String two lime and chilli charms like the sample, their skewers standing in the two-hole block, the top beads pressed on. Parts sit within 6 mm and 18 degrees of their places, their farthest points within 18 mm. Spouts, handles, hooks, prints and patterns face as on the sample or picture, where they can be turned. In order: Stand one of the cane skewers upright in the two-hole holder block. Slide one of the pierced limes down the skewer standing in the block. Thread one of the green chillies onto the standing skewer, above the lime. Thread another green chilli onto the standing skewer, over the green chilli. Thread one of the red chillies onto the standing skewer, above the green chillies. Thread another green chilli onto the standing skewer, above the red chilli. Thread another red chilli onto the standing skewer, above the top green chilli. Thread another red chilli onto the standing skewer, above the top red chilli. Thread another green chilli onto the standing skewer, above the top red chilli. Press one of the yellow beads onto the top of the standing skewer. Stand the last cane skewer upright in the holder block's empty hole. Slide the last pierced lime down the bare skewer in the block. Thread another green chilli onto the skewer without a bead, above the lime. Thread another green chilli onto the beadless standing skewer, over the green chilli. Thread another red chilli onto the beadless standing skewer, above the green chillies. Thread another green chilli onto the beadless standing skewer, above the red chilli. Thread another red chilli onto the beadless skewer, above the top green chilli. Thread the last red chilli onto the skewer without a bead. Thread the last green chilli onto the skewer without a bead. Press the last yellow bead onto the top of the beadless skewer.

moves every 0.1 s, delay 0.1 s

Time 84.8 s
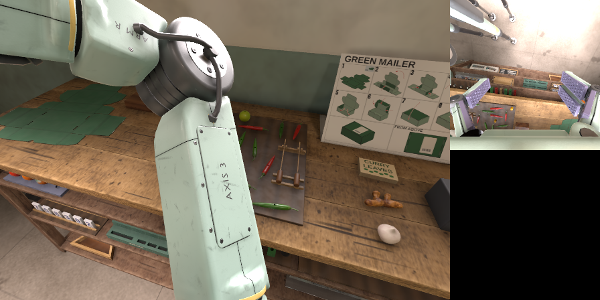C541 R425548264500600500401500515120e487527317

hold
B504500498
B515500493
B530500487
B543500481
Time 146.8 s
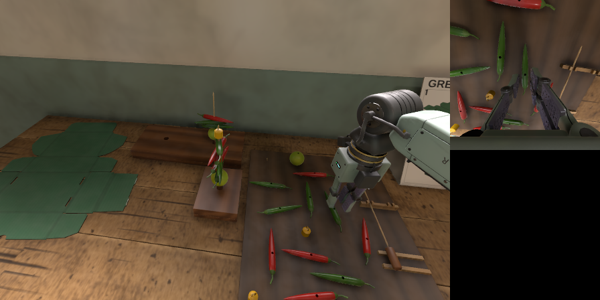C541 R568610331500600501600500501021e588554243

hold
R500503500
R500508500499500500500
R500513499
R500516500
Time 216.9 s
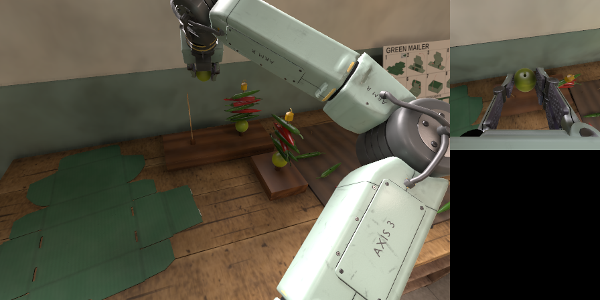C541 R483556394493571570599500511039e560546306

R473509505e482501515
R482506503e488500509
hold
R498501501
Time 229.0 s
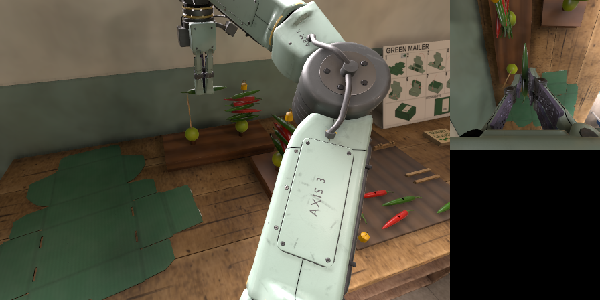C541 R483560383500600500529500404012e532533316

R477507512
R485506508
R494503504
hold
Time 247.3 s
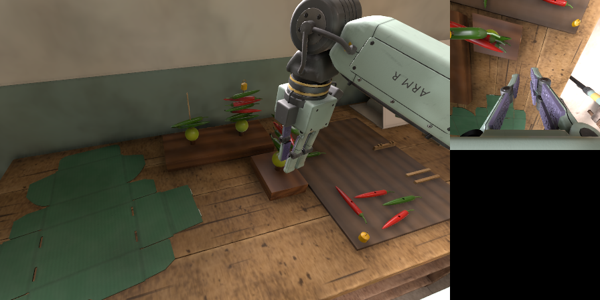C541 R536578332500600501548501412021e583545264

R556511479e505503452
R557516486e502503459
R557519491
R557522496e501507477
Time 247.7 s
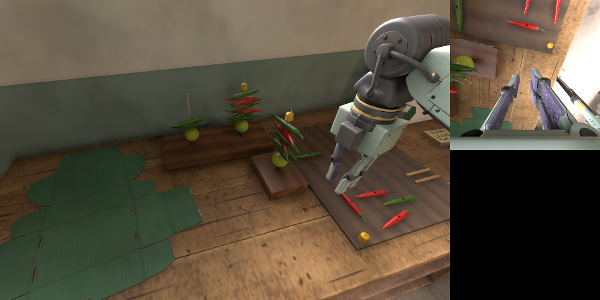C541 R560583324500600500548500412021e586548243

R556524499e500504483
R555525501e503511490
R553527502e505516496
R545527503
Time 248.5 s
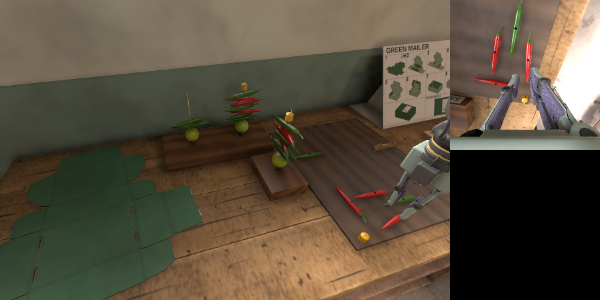C541 R601605324499600500548500412021e589560236

R513512503
R505506502
hold
hold
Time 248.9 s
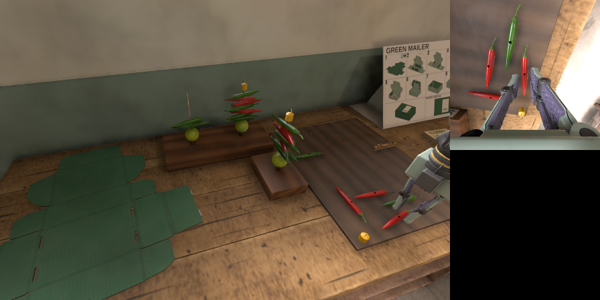C541 R606610325500600500548500412021e590563237

hold
R500503500
R499508500500501500500
R499513500
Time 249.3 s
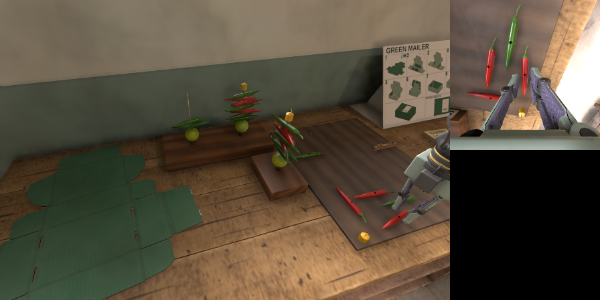C541 R606611325500600500548500412021e590563237

R500515500
R500513500
R500509500
R500505500
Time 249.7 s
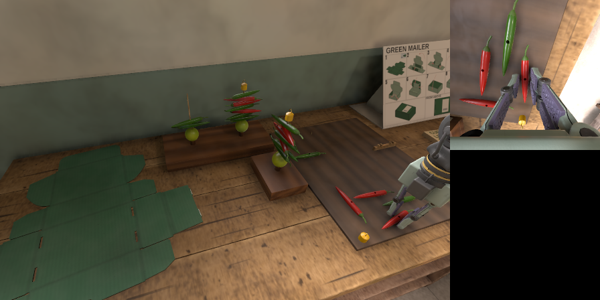C541 R606617325500600500547500412021e591566237

hold
hold
R500499500500500500488
hold
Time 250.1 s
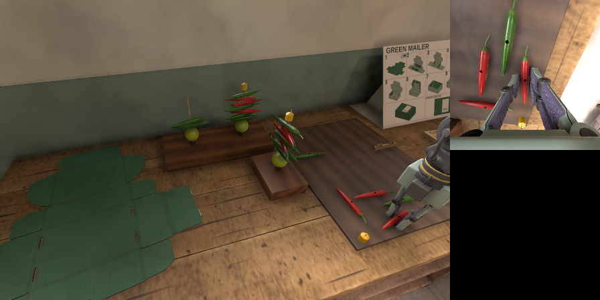C541 R606618325500600500547500412021e591566237

hold
hold
hold
hold
hold
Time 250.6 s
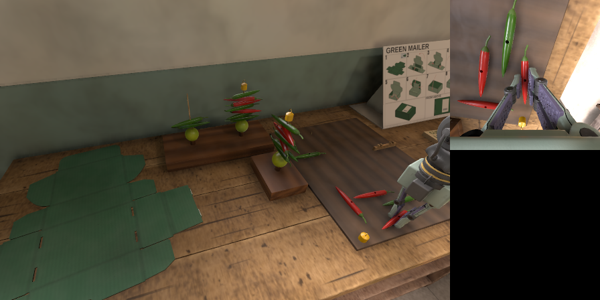C541 R606617325500600500547500412012e591566237

hold
R500494500
R500486500
R498473499
R494461498500499500500
R483453494500490500500
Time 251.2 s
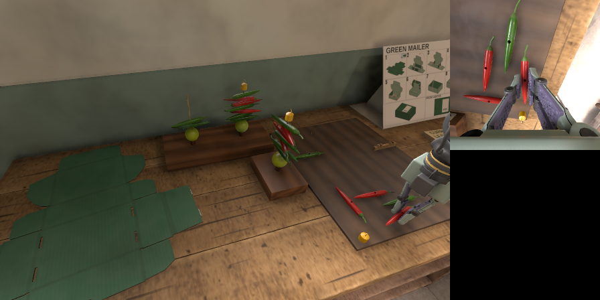C541 R605611325500600500547500412012e590563237

R472451489500481500500e491472490
R463454486500475500500e489470486
R457457485500472500500e490476487
R457462485499472501500e493484491
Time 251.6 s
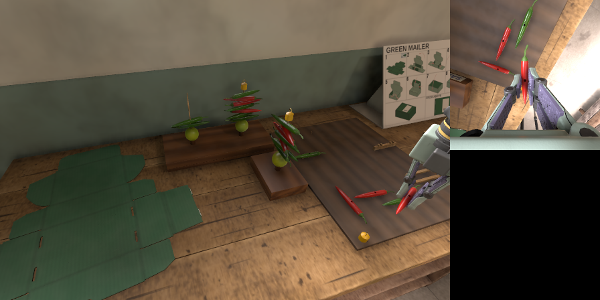C541 R594590321501600501567500426012e586551233

R458464486499470501500
R459467491499469501500
R458470497499468501500
R456474506499468501500
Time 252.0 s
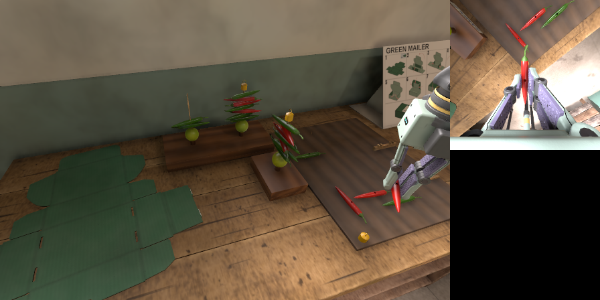C541 R576575316501600501593500462012e584546231

R455477513500468501500
R454481520500468501500
R453484526500469501500
R451488534500469500500
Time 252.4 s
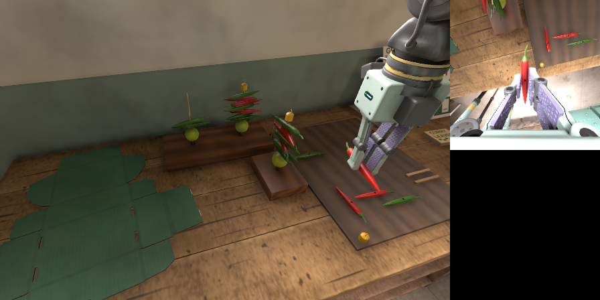C541 R556564320500600501600500509012e584542243

R451491538500470500500
R454494541500472500500
R456496544501473500500
R457499546501474501500
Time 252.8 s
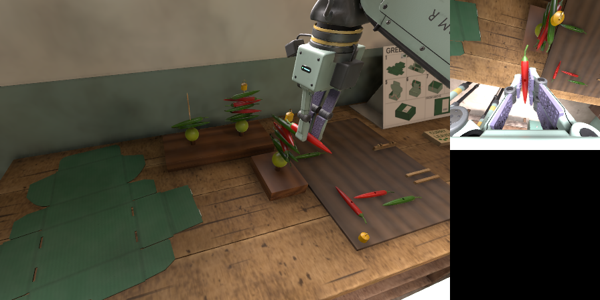C541 R536560336500600499585500552012e578538268

R458501548501474501500
R460502548501474500500
R460502548501473500500
R460502547501473500500
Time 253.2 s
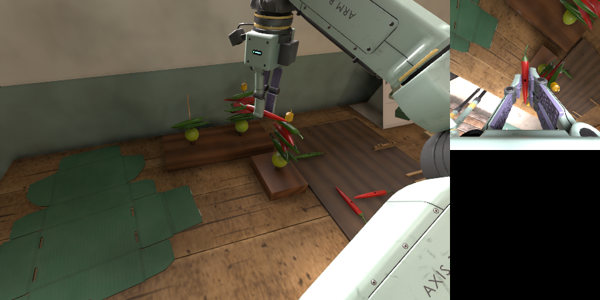C541 R517559357500600499558501581012e566538292

R460502548501472500500
R459502547501473500500
R459503545501475500500
R461504539502480500500
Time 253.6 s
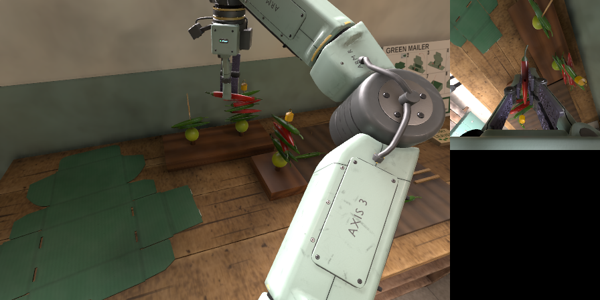C541 R499560377500600498520502598012e546539312

R464505533502487500500
R466505528501493501500
R468506523501498500500
R478505516
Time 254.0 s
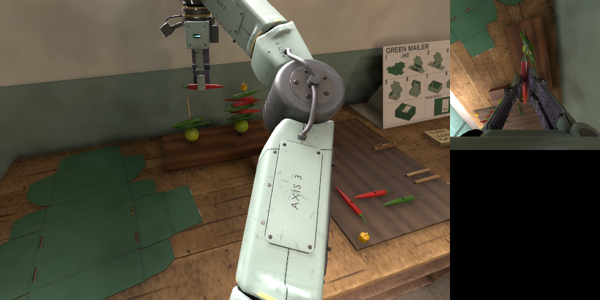C541 R482561392499600499497501600012e524540323

R486503511
R494502505
R498501502
hold
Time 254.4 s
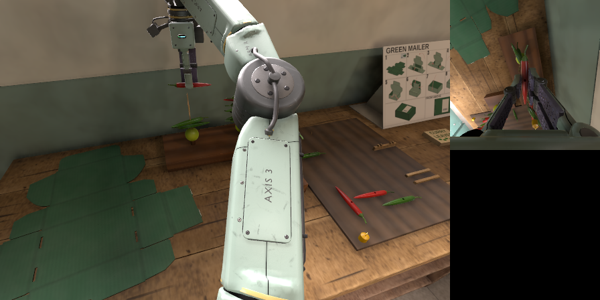C541 R474563396500600500497500600012e514541326

hold
R499501495
R497501491
R497502492
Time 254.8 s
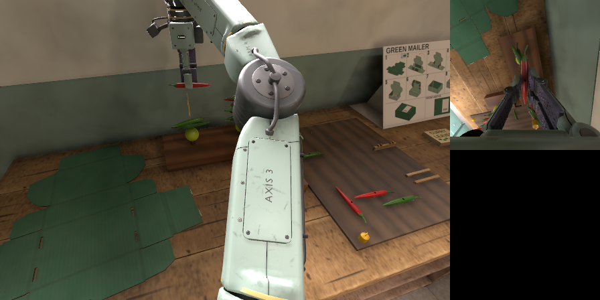C541 R474563396500600500498500600012e516541325

R497503494
R499503497
R500503499
R500505500
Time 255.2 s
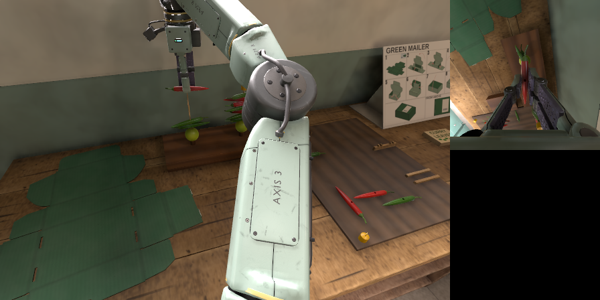C541 R473564393500600500498500600012e519541325

R500507500
R500510500
R500512500
R500516500
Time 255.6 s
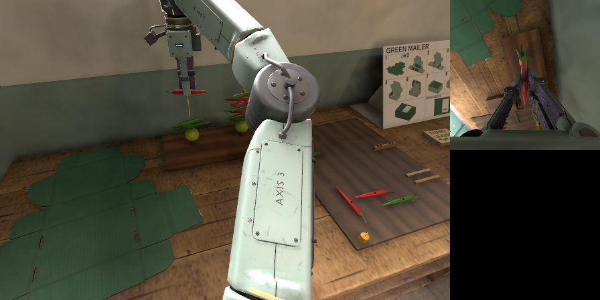C541 R473567393500600500498500600012e521543325

R500521501
R500525501
R500528500
R500528500
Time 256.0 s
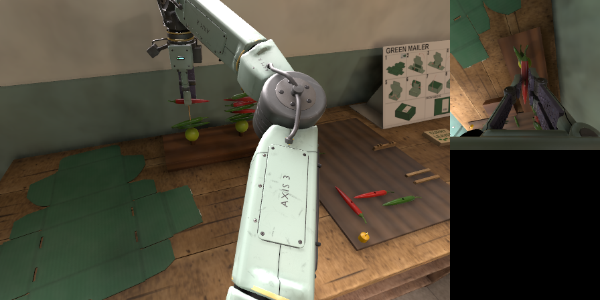C541 R473575393500600500498500600012e524546326

R501526500
R500522500
R500517500
R500513501
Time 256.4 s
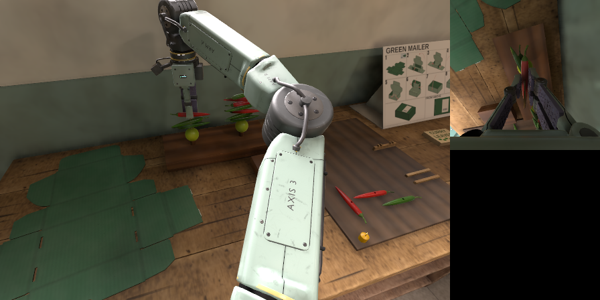C541 R473585393500600500498500600012e528551327

R500509501
hold
hold
hold
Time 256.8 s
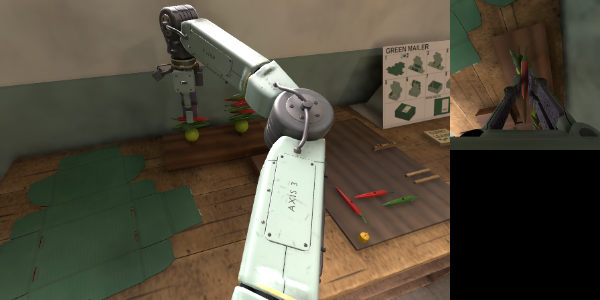C541 R473588393500600500498500600012e529553327

hold
R500502500500500500509
hold
hold
R500500500
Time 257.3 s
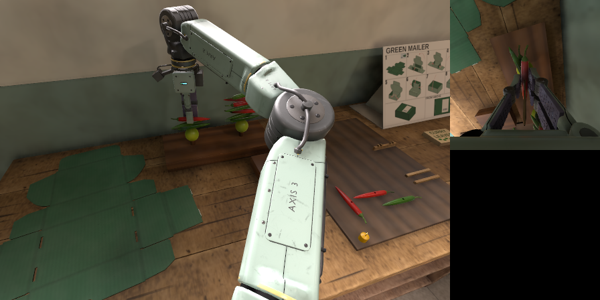C541 R473589393500600500498500600016e530553327

R500496500
R500491500
R491485499
R476482499
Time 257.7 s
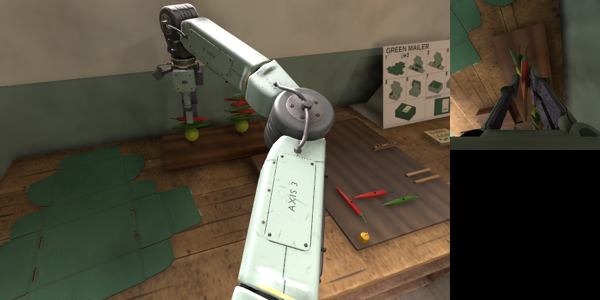C541 R473587393500600500498500600021e529552327

R471478488500500498500
R479475470500500495500
R504474464501500495500
R533476473
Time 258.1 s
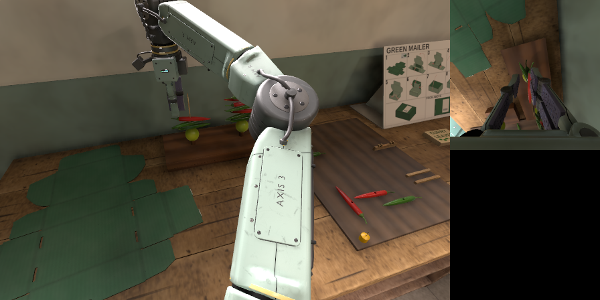C541 R464578387503600500498500600021e522547327

R553480489499500499500
R559484502
R561486510499500500500
R561488514
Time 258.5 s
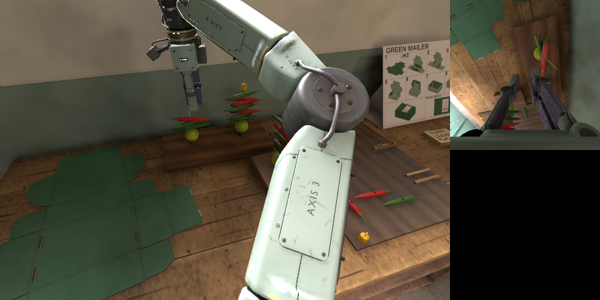C541 R482569381506600500497500600021e536542320

R561490516500499500500
R561492516500497500500
R560496515500496499500
R561501514500495499500
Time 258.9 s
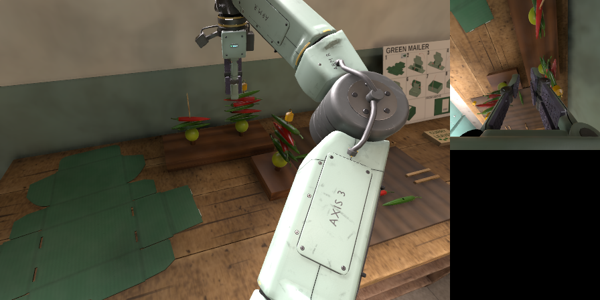C541 R509564387505600500495500600021e545542315

R560509511500494499500
R559517509500494499500
R556527505501494499500
R551536501501494500500
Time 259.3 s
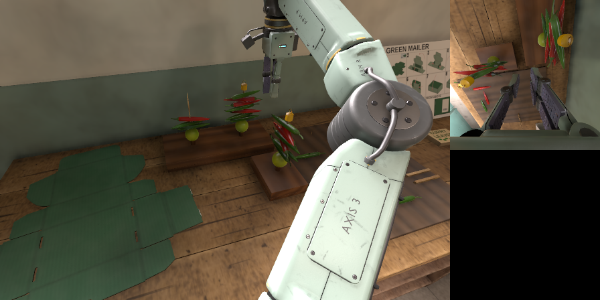C541 R535568392505600500487501599021e551544312

R546542497500494500500
R540545494500495501500
R536547492500496503500e527518480
R530545490499497504500e522515481
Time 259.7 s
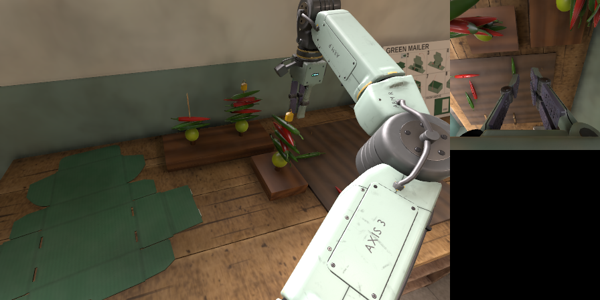C541 R556585391504600501479500598021e564554306

R524542488499499503500
R517539488
R511530490500500501500
R507522492
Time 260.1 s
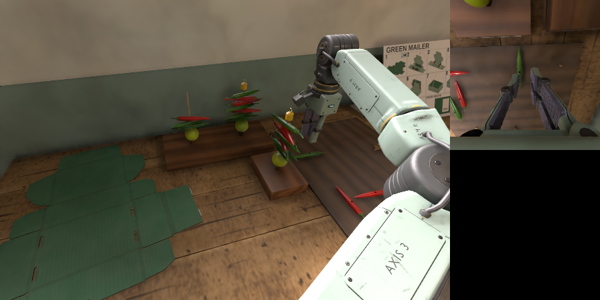C541 R566603386500600500476500597021e573561298

R504512495
hold
hold
hold
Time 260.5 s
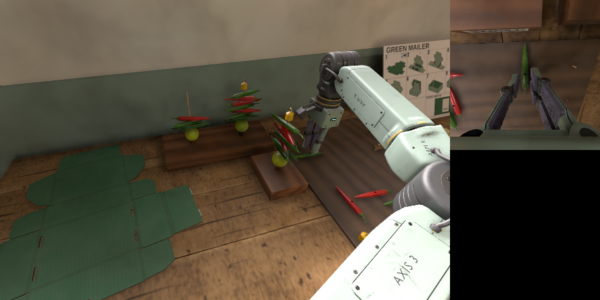C541 R568610384499600500476500597021e576564295

hold
R500504500500499499500
R500508500
R500513500
R501515500
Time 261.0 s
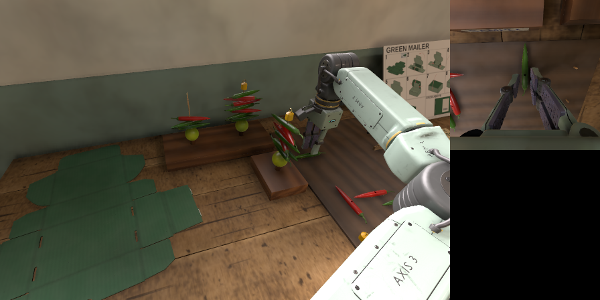C541 R568611384500600500475500597021e576565295

R501513500
R500509500
hold
hold
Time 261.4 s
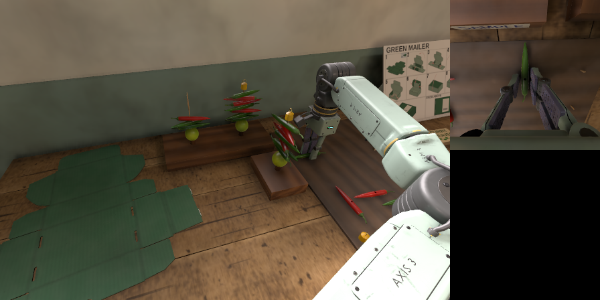C541 R569617384500600500475500597021e576567295

R500500500500500500488
hold
hold
hold
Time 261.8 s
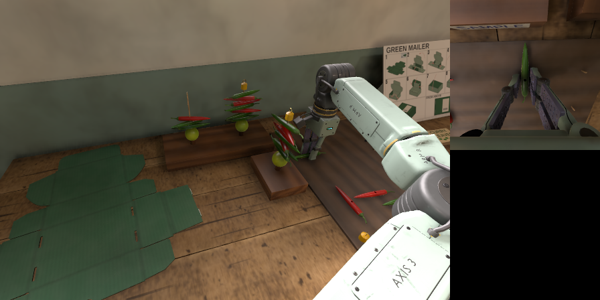C541 R569617384500600500475500597016e577568295

hold
hold
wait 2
R500494500
R500486500
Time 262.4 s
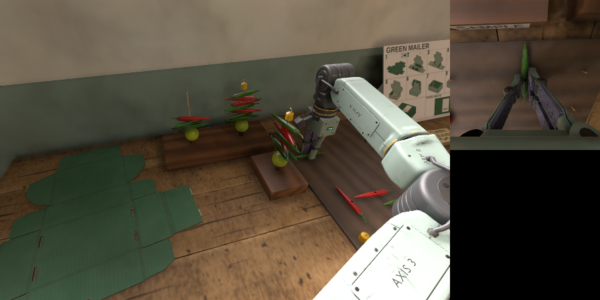C541 R569617384500600500475500597012e577568295

R498474501
R495463503
R487454507499500502500
R477452513499500504500
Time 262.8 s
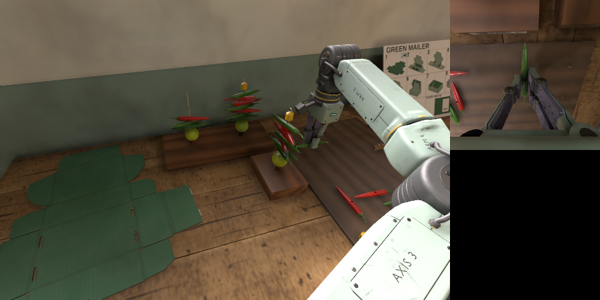C541 R567604385500600500475500597012e575562296

R468454518
R462456520
R459461516500499500500
R455463510500498500500
